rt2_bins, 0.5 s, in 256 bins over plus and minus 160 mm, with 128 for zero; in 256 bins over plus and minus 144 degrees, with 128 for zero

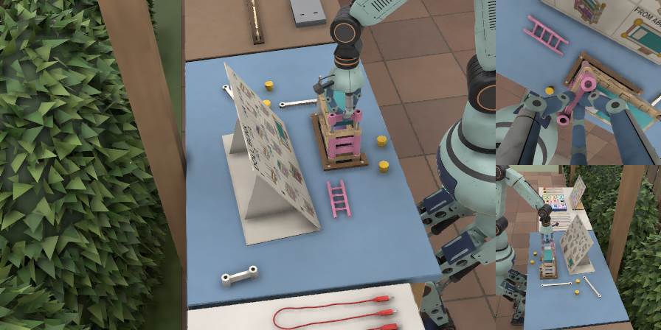R 302 -71 175, 3 8 -100, 2 -100 -8, 4, tips 0 -14 147, 7 5 145, -6 5 145. Base. Camera 548 1048 1164, 1 -70 -71, -99 8 -10

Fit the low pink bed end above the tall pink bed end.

0 128 128 108 128 128 128 255 128 128 128 128 128 128 128 128 128 128 128 128
